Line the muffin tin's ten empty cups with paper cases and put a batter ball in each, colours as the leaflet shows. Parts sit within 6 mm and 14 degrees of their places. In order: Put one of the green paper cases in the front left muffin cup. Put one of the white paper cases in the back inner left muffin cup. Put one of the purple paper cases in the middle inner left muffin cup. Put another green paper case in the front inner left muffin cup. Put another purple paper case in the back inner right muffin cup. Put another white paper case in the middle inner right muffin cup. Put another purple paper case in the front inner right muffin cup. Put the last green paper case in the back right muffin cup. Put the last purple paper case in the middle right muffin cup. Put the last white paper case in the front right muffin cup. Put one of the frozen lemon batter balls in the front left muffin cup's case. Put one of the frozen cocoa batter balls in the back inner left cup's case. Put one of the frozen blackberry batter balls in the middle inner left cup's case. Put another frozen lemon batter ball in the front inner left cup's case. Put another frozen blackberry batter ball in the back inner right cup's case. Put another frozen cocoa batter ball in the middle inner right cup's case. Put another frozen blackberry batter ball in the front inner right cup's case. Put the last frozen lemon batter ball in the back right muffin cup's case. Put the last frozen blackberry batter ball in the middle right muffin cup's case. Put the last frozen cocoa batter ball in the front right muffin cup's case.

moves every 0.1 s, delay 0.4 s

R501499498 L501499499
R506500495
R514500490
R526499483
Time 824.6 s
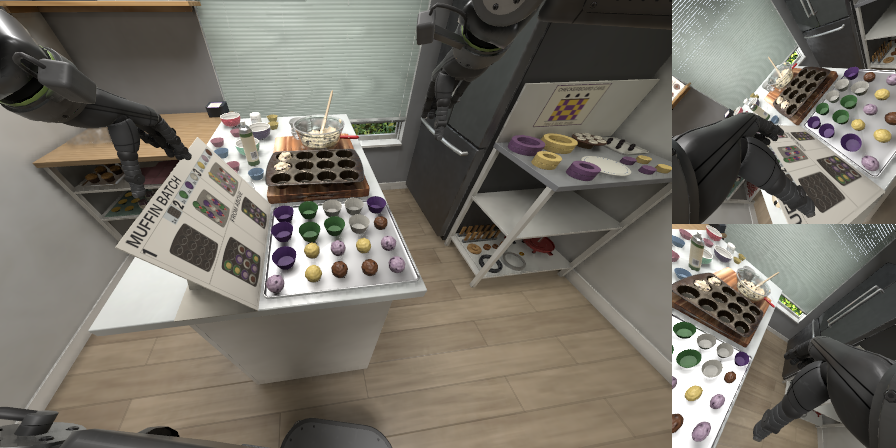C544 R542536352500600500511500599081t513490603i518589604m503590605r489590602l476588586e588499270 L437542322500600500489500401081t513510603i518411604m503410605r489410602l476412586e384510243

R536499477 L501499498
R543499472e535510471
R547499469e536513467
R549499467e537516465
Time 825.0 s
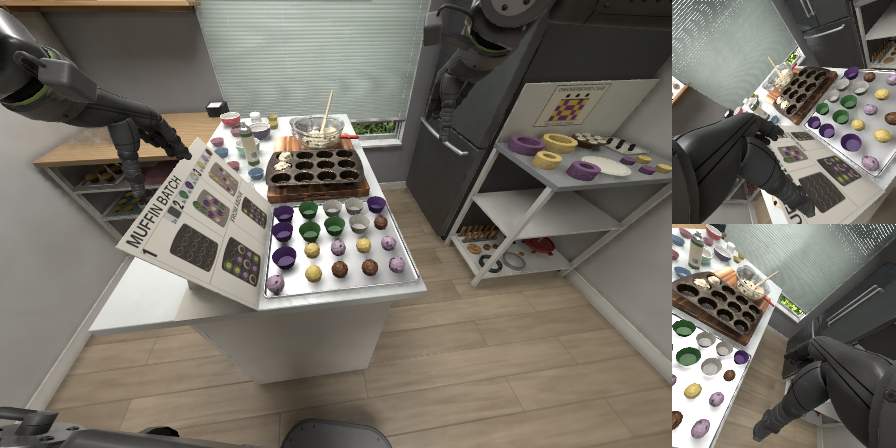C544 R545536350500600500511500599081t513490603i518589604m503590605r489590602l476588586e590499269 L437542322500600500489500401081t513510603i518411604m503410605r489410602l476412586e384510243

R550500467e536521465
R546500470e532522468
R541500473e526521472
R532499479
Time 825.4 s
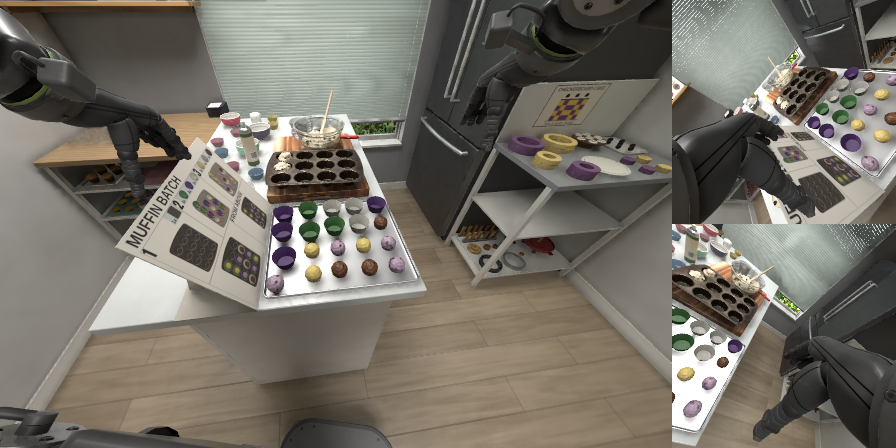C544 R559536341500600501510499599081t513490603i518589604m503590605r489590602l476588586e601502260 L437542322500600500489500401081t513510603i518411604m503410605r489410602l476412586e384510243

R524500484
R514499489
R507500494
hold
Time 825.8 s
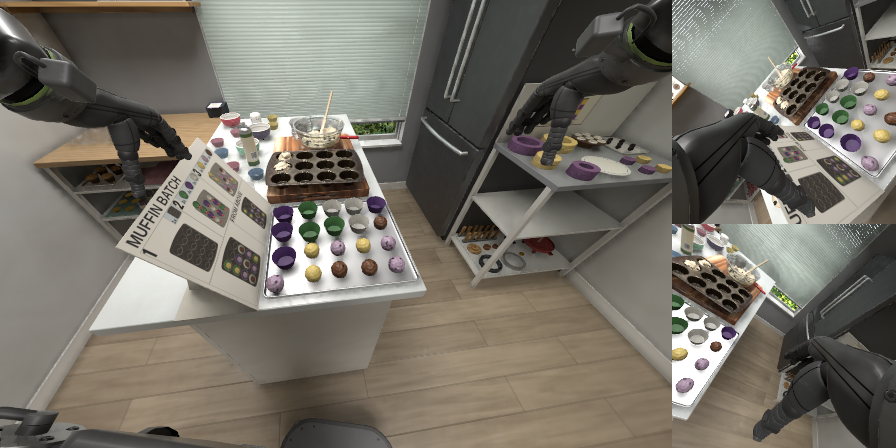C544 R574536332499600501511500599081t513490603i518589604m503590605r489590602l476588586e613510249 L437542322500600500489500401081t513510603i518411604m503410605r489410602l476412586e384510244

hold
R500499499
hold
R500499498
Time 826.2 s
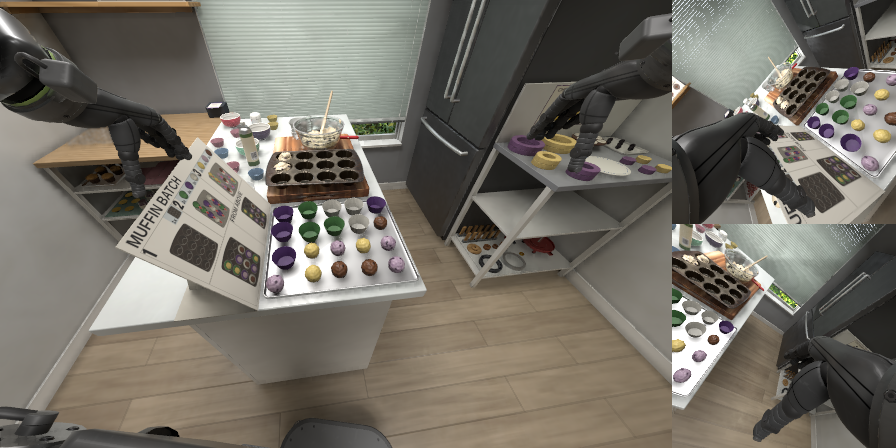C544 R579537329500600500511500599081t513490603i518589604m503590605r489590602l476588586e617514244 L437542322500600500489500401081t513510603i518411604m503410605r489410602l476412586e384510244

R500498497
hold
R500498498
hold
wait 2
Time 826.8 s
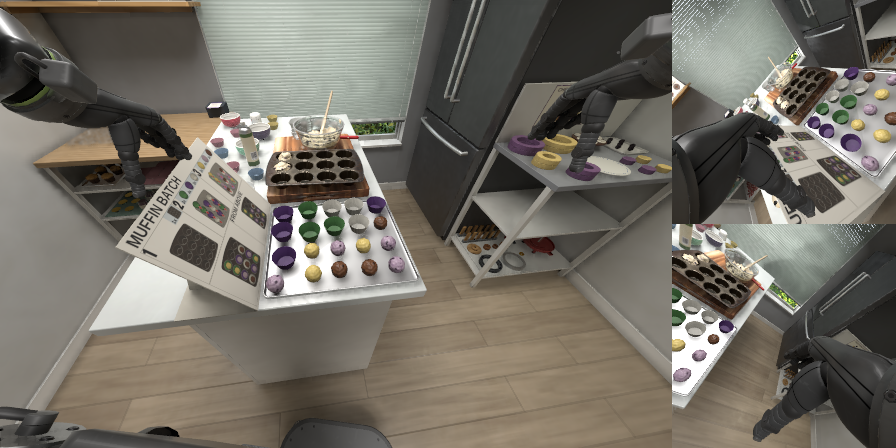C544 R579536328500600500511500599081t513490603i518589604m503590605r489590602l476588586e617514244 L437542322500600500489500401081t513510603i518411604m503410605r489410602l476412586e384510244

hold
Li501500500r500509501l500502501
Lm501500500r500536496l502520506
Li502500500m502500500r502554473l505545497
Lr502543457l506551473
Lr502520462l503532461
Lr501503481l501510471
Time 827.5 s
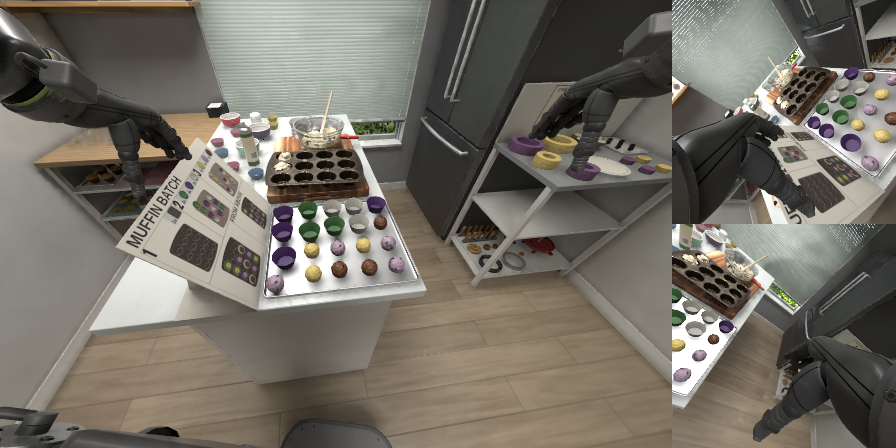C544 R579536328500600500511500599081t513490603i518589604m503590605r489590602l476588586e617514244 L437542322500600500489500401081t513510603i518411604m503410605r489416603l476414587e384510244

Ll500500486
Lr500499496
B500498501
B501494505
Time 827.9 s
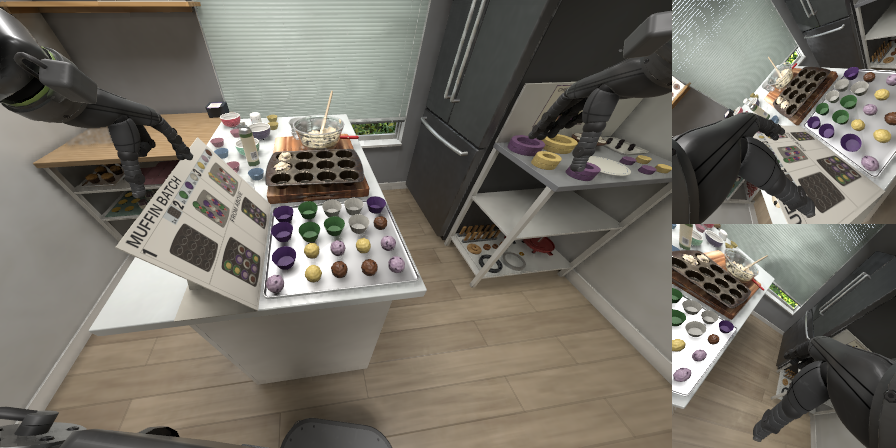C544 R579536328500600500511500599081t513490603i518589604m503590605r489590602l476588586e617514244 L437542322500600500490500401081t513510603i520411604m505411605r491467561l482468558e384510244

B502488511
B504482516
B505475521
B506470526
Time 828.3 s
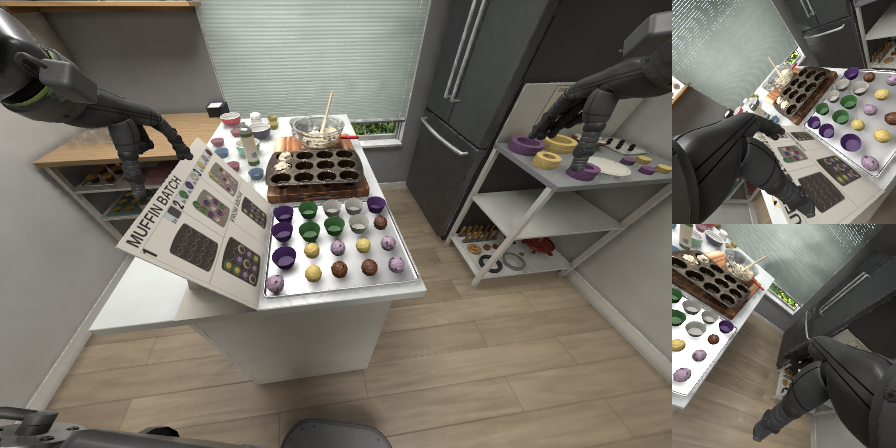C544 R579536328500600500511500599081t513490603i518589604m503590605r489590602l476588586e617514244 L437542322500600500489500401081t513511603i520411604m505411605r492466556l482468551e384510244

B507465531
B508459535
B509454539
B511451543
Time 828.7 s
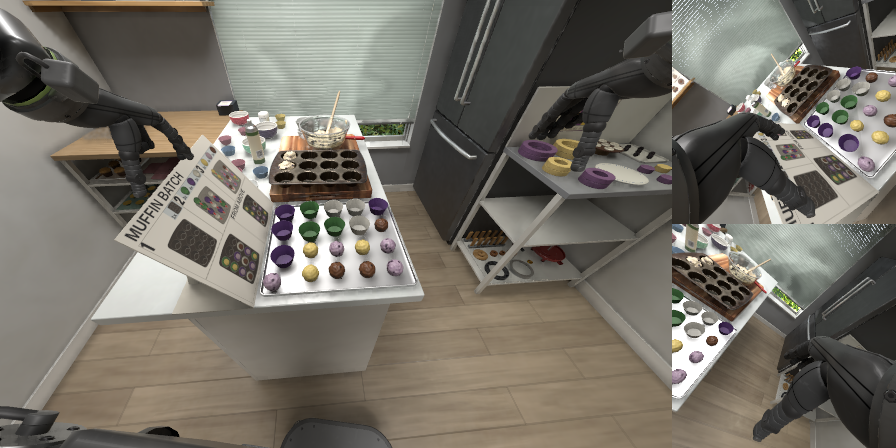C544 R580536328500600500511500599081t513490603i518589604m503590605r489590602l476588586e616514243 L437542322500600500489500401081t513511603i520411604m505411605r492466556l482468551e383510245

B512447546
B512443549
B513440552
B514437555
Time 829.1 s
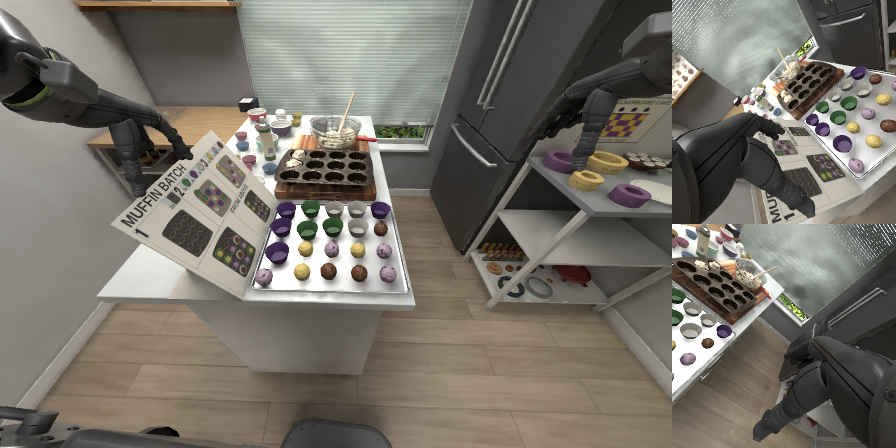C544 R579536328500600500511500599081t513490603i518589604m503590605r489590602l476588586e615514242 L437542322500600500489500401081t513511603i520411604m505411605r492466556l482468551e382510246

B514435556
B515434557
B515434558
B515433558
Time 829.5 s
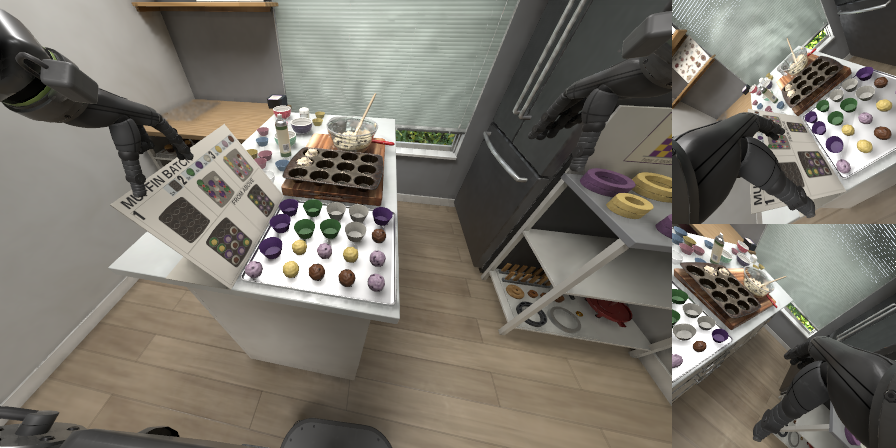C544 R579536328500600500511500599081t513490603i518589604m503590605r489590602l476588586e614514242 L437542322500600500489500401081t513511603i520411604m505411605r492466556l482468551e381510246

B515433558
B515434557
L500500499 B515436556
B514438554
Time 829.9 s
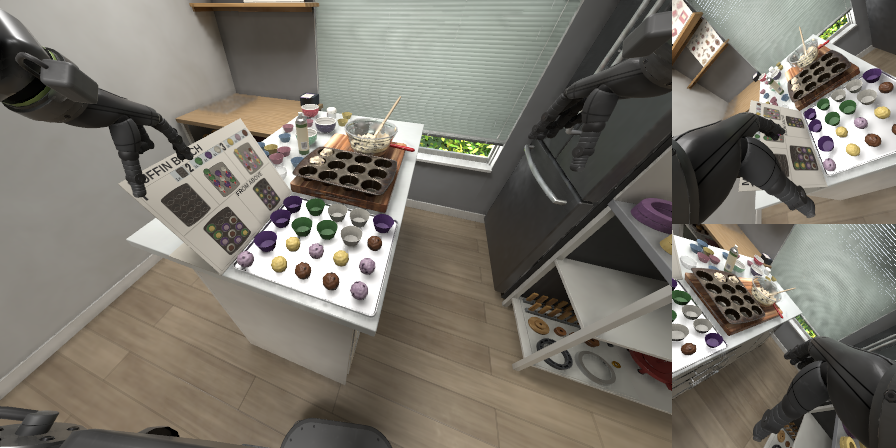C544 R579536328500600500511500599081t513490603i518589604m503590605r489590602l476588586e613514242 L437542322500600500489500401081t513511603i520411604m505411605r492466556l482468551e380510246

B513440552
B512443550
B512446547
B511450543
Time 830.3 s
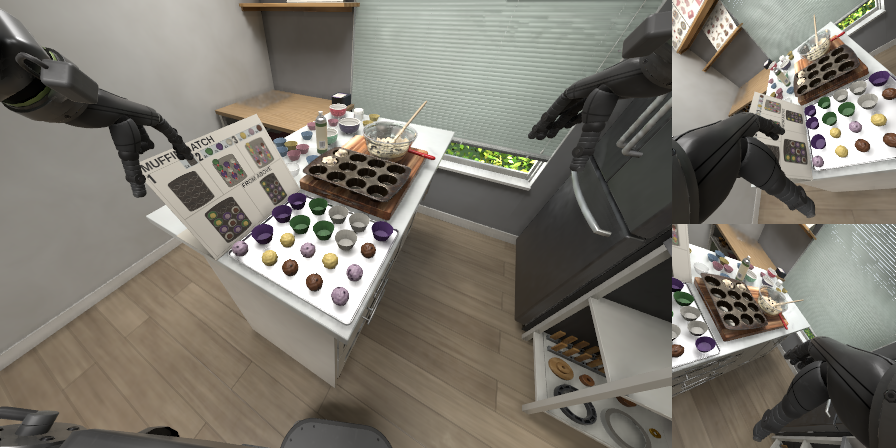C544 R579536328500600500511500599081t513490603i518589604m503590605r489590602l476588586e613514242 L437542322500600500489500401081t513511603i520411604m505411605r492466556l482468551e380510246

B510455540
B508459536
B507464531
B506470526
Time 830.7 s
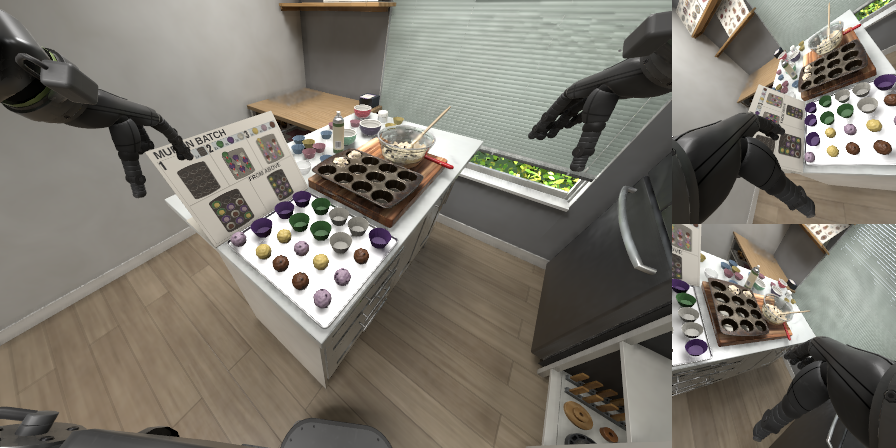C544 R579536328500600500511500599081t513490603i518589604m503590605r489590602l476588586e614514242 L437542322500600500489500401081t513511603i520411604m505411605r492466556l482468551e381510246

B505475521
B503481516
B502487511
B501493506
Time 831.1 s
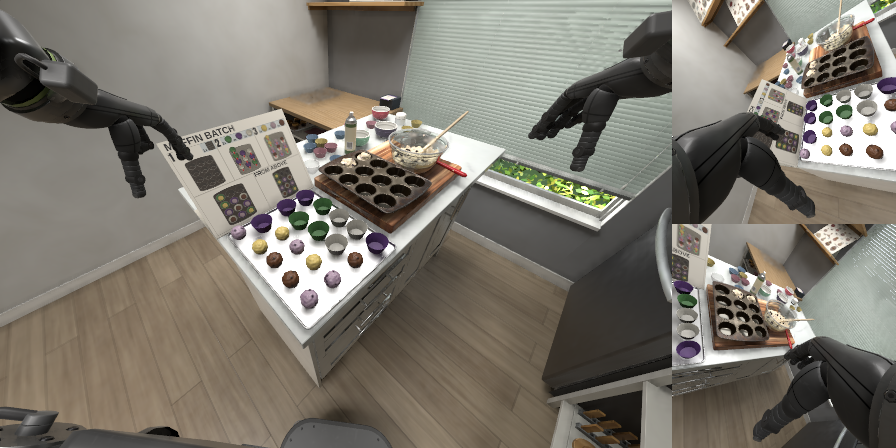C544 R579536328500600500511500599081t513490603i518589604m503590605r489590602l476588586e615514243 L437542322500600500490500401081t513511603i520411604m505411605r492466556l482468551e382510245

B501497503
B502495504
B505488509
B508481514
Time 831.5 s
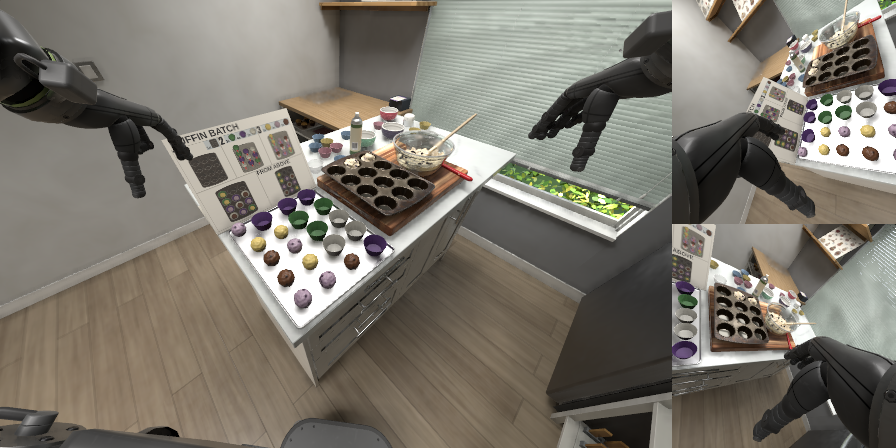C544 R579536328500600500511500599081t513490603i518589604m503590605r489590602l476588586e616514244 L437542322500600500490500401081t513511603i520411604m505411605r492466556l482468551e382510244

B510475519
B512469523
B515464528
B517459532
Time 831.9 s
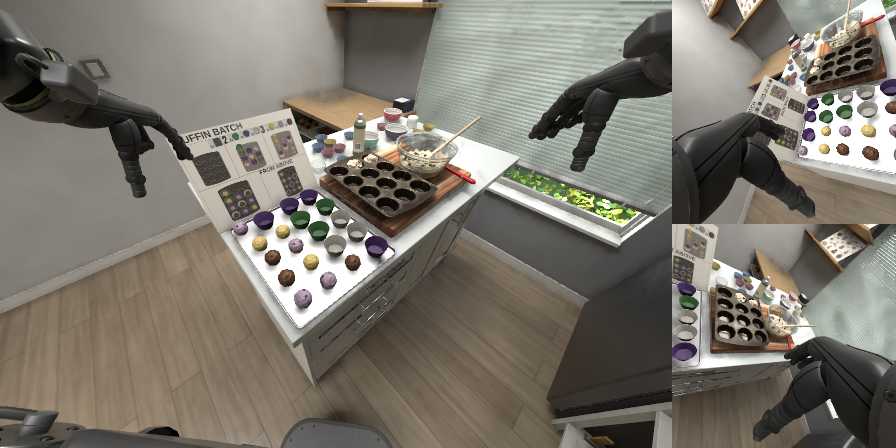C544 R580536328501600500511500599081t513490603i518589604m503590605r489590602l476588586e618514244 L437543322501600500489500401081t513511603i520411604m505411605r492466556l482468551e385510244

B519454536
B521450539
B523446542
B525442544
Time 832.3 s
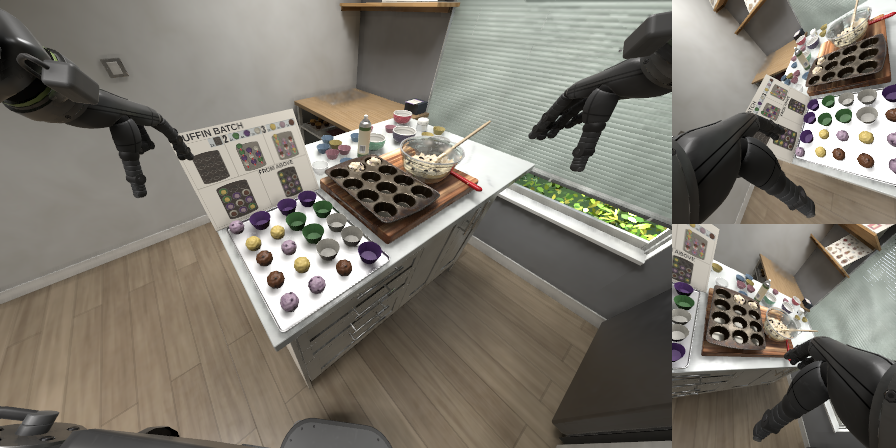C544 R579536328500600500511500599081t513490603i518589604m503590605r489590602l476588586e615514242 L437542322500600500489500401081t513511603i520411604m505411605r492466556l482468551e382510245

B526439547
B527437549
B528436550
B528435550
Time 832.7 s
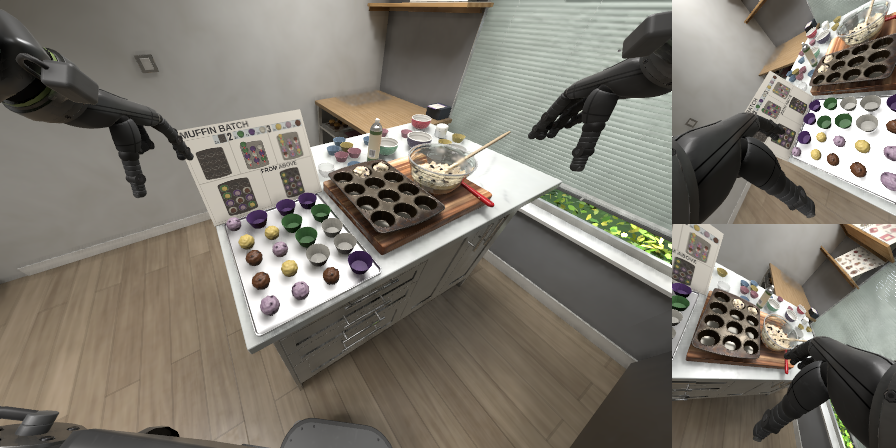C544 R579536328500600500511500599081t513490603i518589604m503590605r489590602l476588586e614514242 L437542322500600500489500401081t513511603i520411604m505411605r492466556l482468551e381510245

B528435551
B529435551
B528435550
B527437549
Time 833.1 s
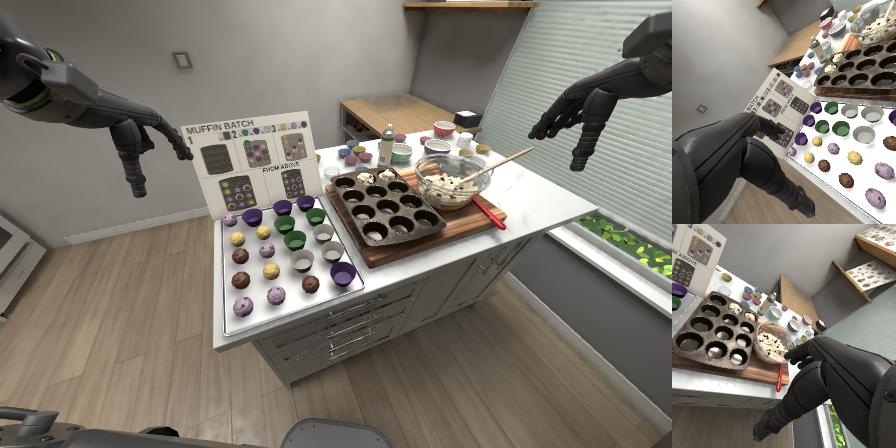C544 R579536328500600500511500599081t513490603i518589604m503590605r489590602l476588586e613514241 L437542322500600500489500401081t513511603i520411604m505411605r492466556l482468551e380510245

B526439547
B525442545
B524445543
R498499499 B522448540
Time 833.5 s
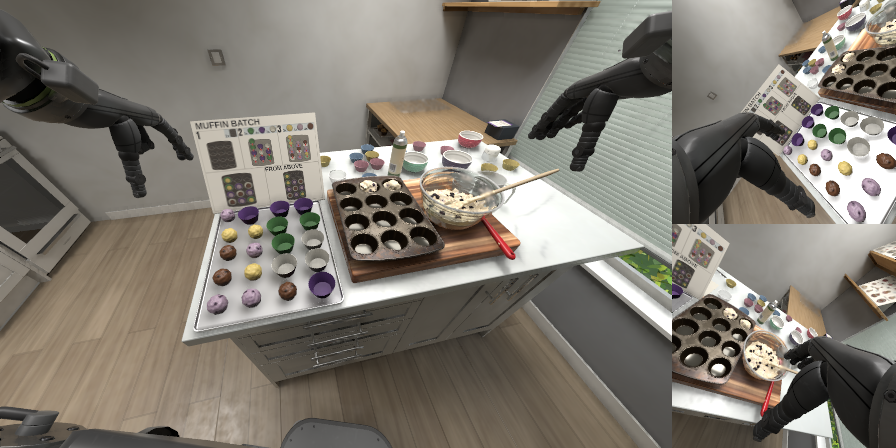C544 R579536328500600500511500599081t513490603i518589604m503590605r489590602l476588586e613514241 L437542322500600500489500401081t513511603i520411604m505411605r492466556l482468551e380510245

B520452536
B518458533
B516463529
B513468525
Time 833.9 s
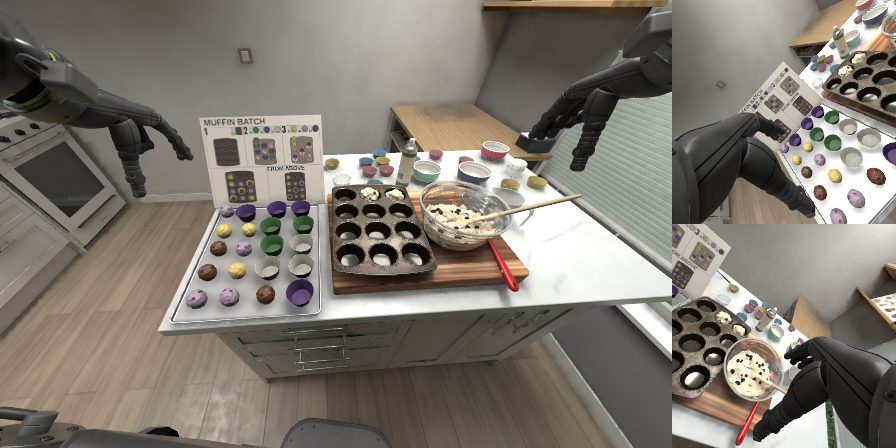C544 R579536328500600500511500599081t513490603i518589604m503590605r489590602l476588586e614514242 L437542322500600500490500401081t513511603i520411604m505411605r492466556l482468551e381510245

B510473520
B508480516
B506486511
B503492506
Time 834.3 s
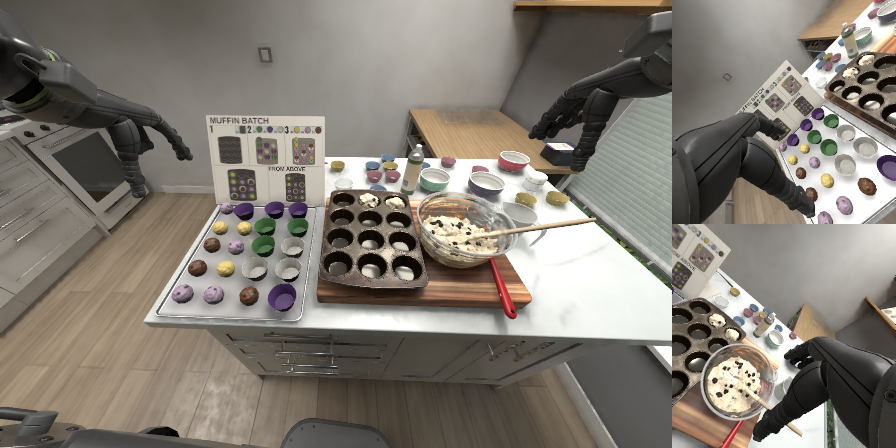C544 R579536328500600500511500599081t513490603i518589604m503590605r489590602l476588586e614514242 L437542322500600500489500401081t513511603i520411604m505411605r492466556l482468551e381510244

hold
hold
hold
hold
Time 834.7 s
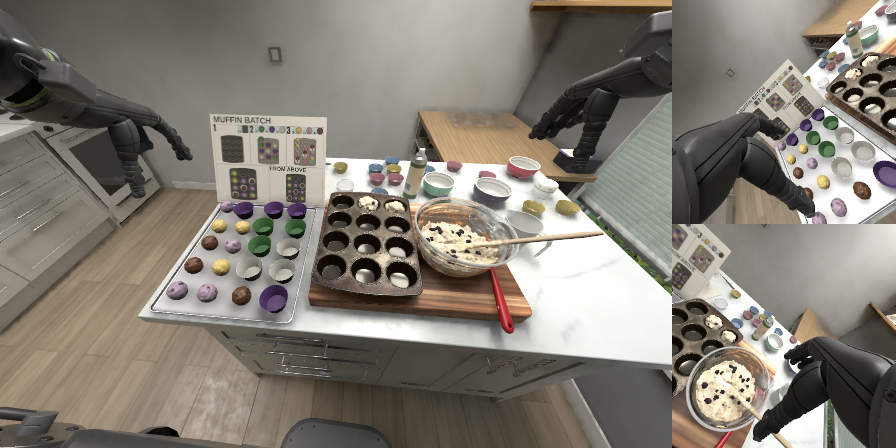C544 R579536328500600500511500599081t513490603i518589604m503590605r489590602l476588586e616514244 L437542322500600500490500401081t513511603i520411604m505411605r492466556l482468551e382510243

hold
hold
hold
hold
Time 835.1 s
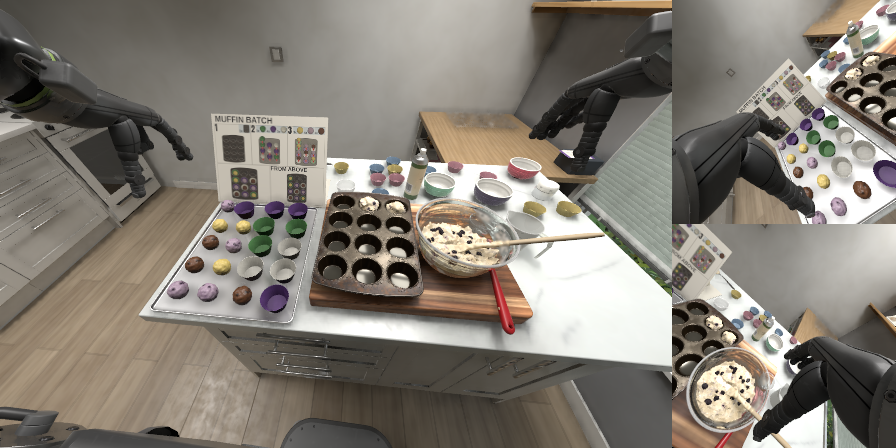C544 R579536328500600500511500599081t513490603i518589604m503590605r489590602l476588586e617514244 L437542322500600500489500401081t513511603i520411604m505411605r492466556l482468551e384510244

hold
L497500500500500499500
L492500503501499497500
L482501507502498494500e491515497
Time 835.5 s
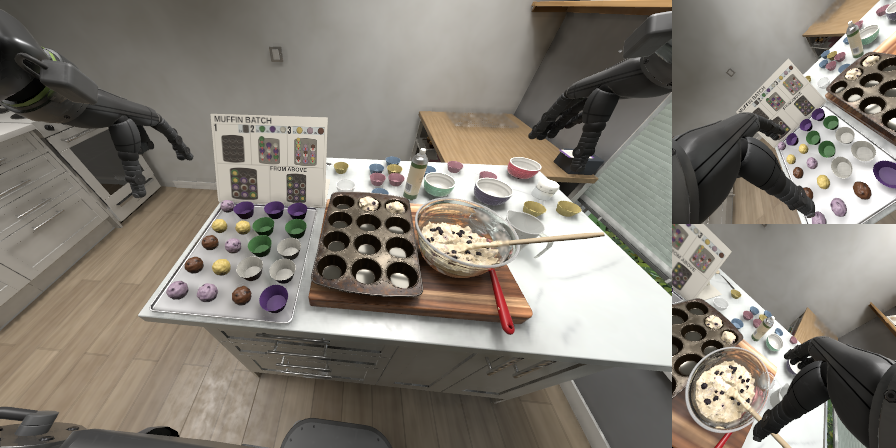C544 R579536328500600500511500599081t513490603i518589604m503590605r489590602l476588586e617514244 L437542322500600500490500401081t513511603i520411604m505411605r492466556l482468551e384510243

L472503512503497491500e485525496
L463508517503496488500e481536498
L457517522503497486500e478548502
L457528528503498484500
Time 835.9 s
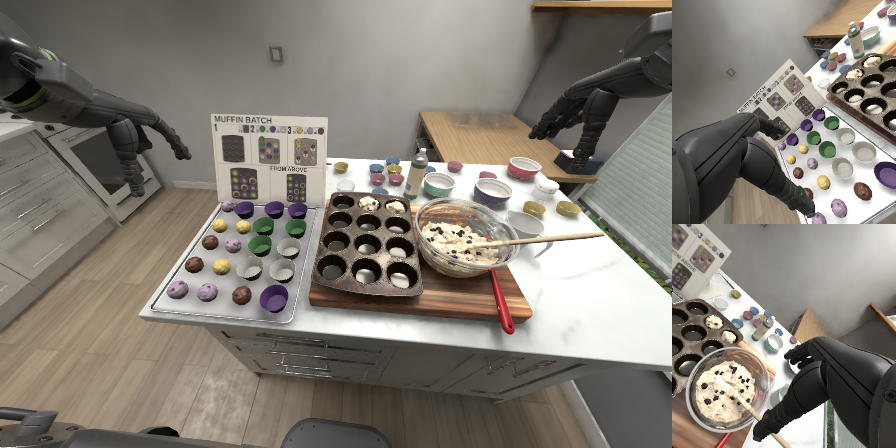C544 R579536328500600500511500599081t513490603i518589604m503590605r489590602l476588586e617514244 L435542323502600500490500400081t513511603i520411604m505411605r492466556l482468551e383511244

L463541534502500484500e482563517
L477553540501504484500e487569528
L496563545500508487500
Re500500500 L518568550500512491500e505565553
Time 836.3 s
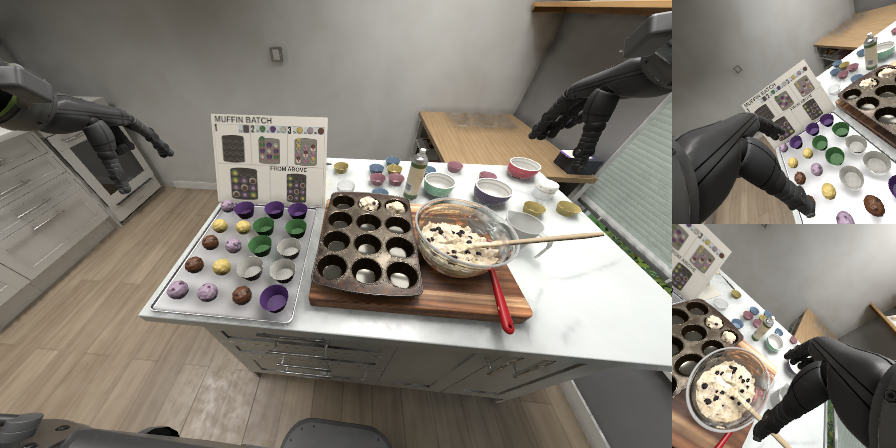C544 R579536328500600500511500599081t513490603i518589604m503590605r489590602l476588586e617514244 L423546330517598504494505400081t513511603i520411604m505411605r492466556l482468551e377523243

L540569552500516496500e515557561
L561565551500521501500e525544568
L576558547502524506500e534530572
L583549540504525511500e540515571
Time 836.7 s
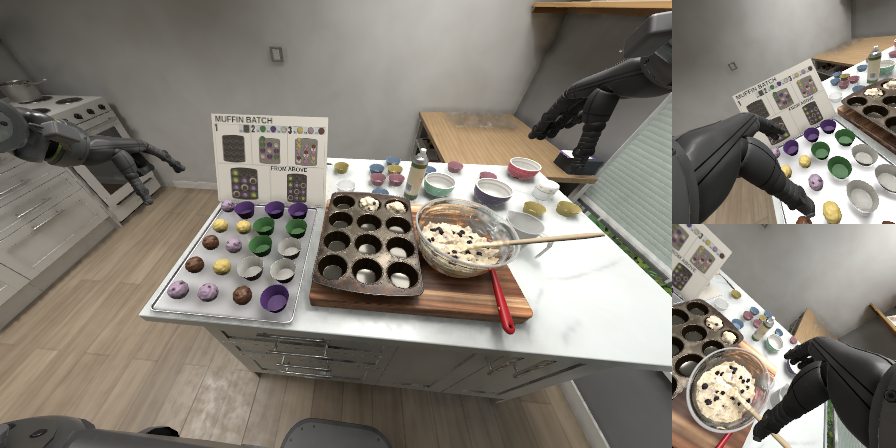C544 R579536328500600500511500599081t513490603i518589604m503590605r489590602l476588586e617514244 L417564344536593503490507401081t513511603i520411604m505411605r492466556l482468550e372545251

L582539533506525515500e543503565
L575530526508524518500e544493558
L564522521509521519500e543488550
L551515516509518518500e538486539
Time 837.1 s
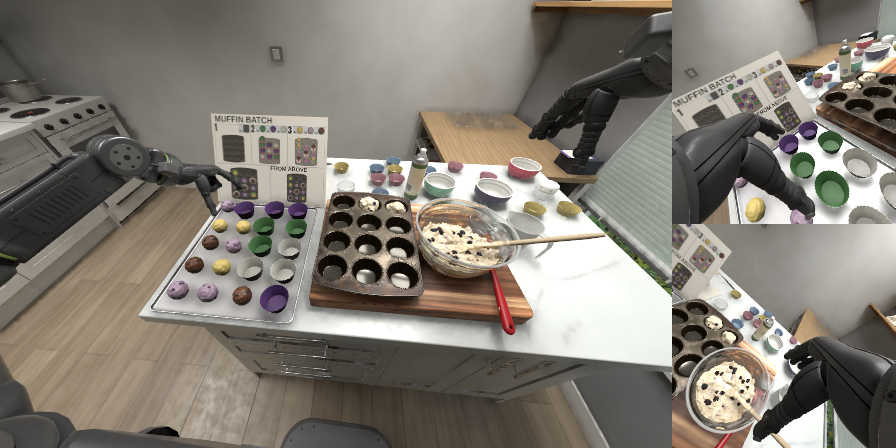C544 R579536328500600500511500599081t513490603i518589604m503590605r489590602l476588586e617514244 L436586361535593494466506406081t513511603i520411604m505411605r492466556l482468550e379562273

L538509512508514515500e531486529
L525505508506510511500e523488520
L514502504504506507500e514490512
Le507494506
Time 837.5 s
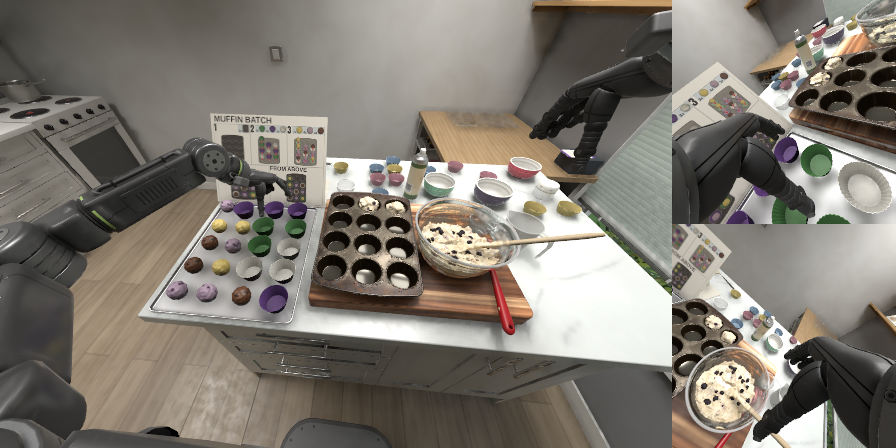C544 R579536328500600500511500599081t513490603i518589604m503590605r489590602l476588586e617514243 L460597370514599494440503420081t513511603i520411604m505411605r492466556l482468550e393562293

hold
hold
hold
hold
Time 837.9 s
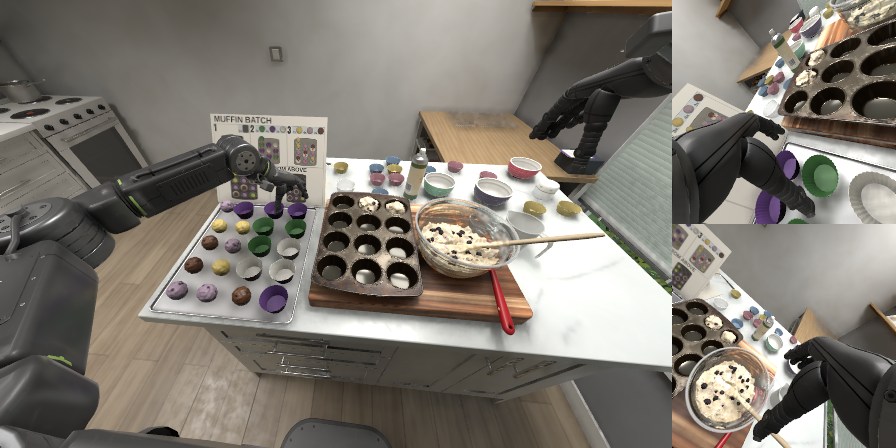C544 R579536328500600500511500599081t513490603i518589604m503590605r489590602l476588586e617514243 L468599373501600499431500427081t513511603i520411604m505411605r492466556l482468550e401557301

hold
hold
L499499498
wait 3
L500509499t500499500i500502501m500501500
L500519499t500494502i500505502m500503501r500500499l501499499
L500532499t500499500i500501500m500502500r500501500
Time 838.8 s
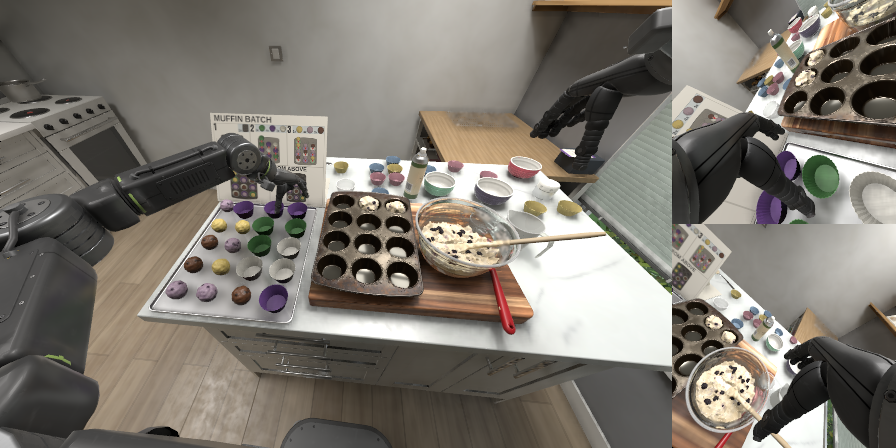C544 R579536328500600500511500599081t513490603i518589604m503590605r489590602l476588586e617514243 L468598373500600500431500428081t513511603i520411604m505411605r492466556l482468550e402556301

L499538499r500501500
L499537498r500500501
L500531498t500501500i500499500r500499500
L500521498501500501500
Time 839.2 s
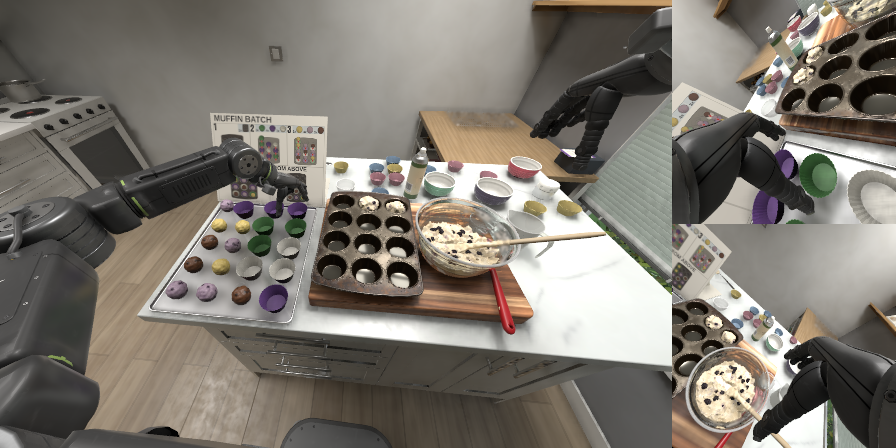C544 R579536328500600500511500599081t513490603i518589604m503590605r489590602l476588586e617514244 L468602373500600500431500428081t513508604i520414605m505412606r492466555l482467550e402558302

L500512499
L500505499
hold
hold
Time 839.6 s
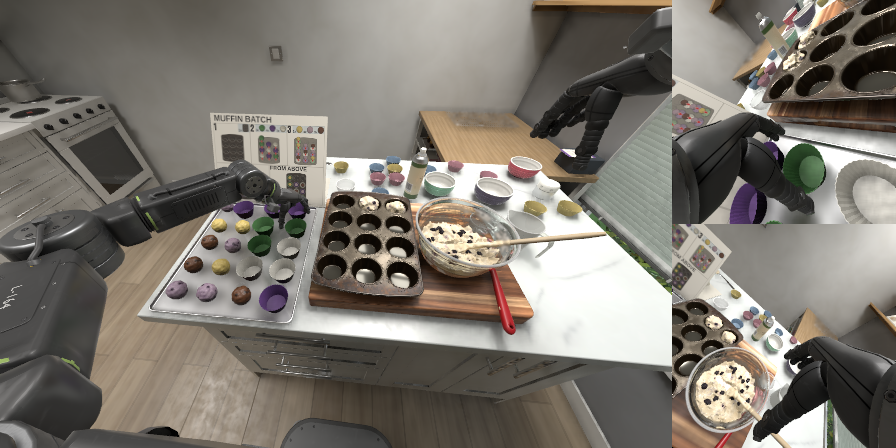C544 R579536328500600500511500599081t513490603i518589604m503590605r489590602l476588586e617514243 L468613373500600500431500428081t513509603i520412605m505413605r492466556l483467550e402563301

hold
L499507499
L498513499
L498514499
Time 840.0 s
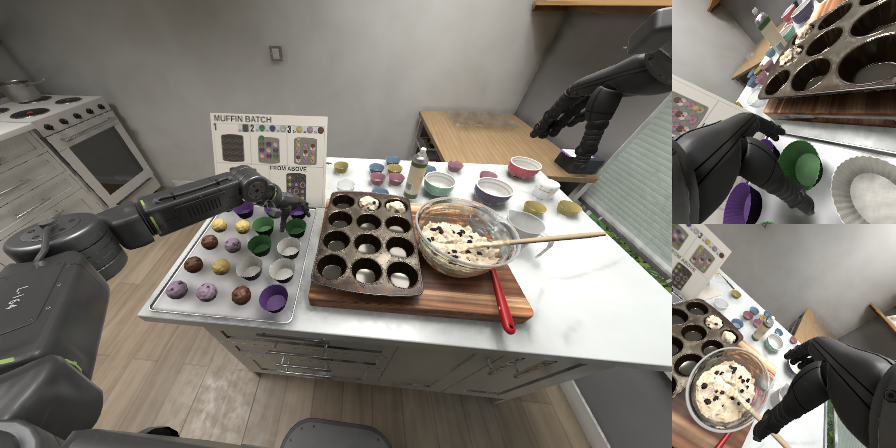C544 R579536328500600500511500599081t513490603i518589604m503590605r489590602l476588586e617514243 L468617373499600500431500427081t513509604i520413605m505413605r492466556l483467550e403564301

L498510499
hold
hold
L500500498
hold
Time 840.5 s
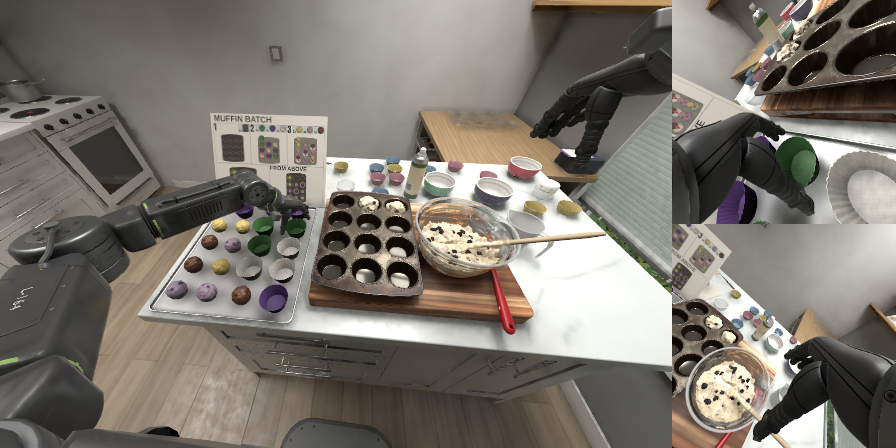C544 R579536328500600500511500599081t513490603i518589604m503590605r489590602l476588586e617514244 L468620373499600500431500427081t513509604i520413605m505413605r492466556l483467550e403566301

hold
hold
L499499499500502500500t500495501i500505501m500505500
L499499499500503500500t500489501i500511501m500511500
Lt500487500i500511500m500512500
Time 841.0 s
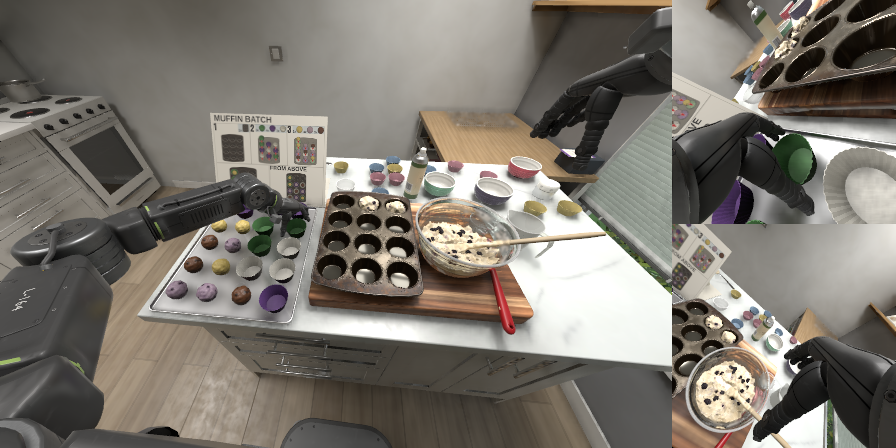C544 R579536328500600500511500599081t513490603i518589604m503590605r489590602l476588586e617514243 L468622373499600500431500427081t513509604i520413605m505413605r492466556l483467550e403567301

L500499499t500489500i500509499m500510500
L500497499t500497500i500502500m500505500
L500492499t500498500i500499500m500501500
L500484499t500492500i500501500m500502499r500500498l500500499
L502474500t500491500i500502500m500502500l500500498
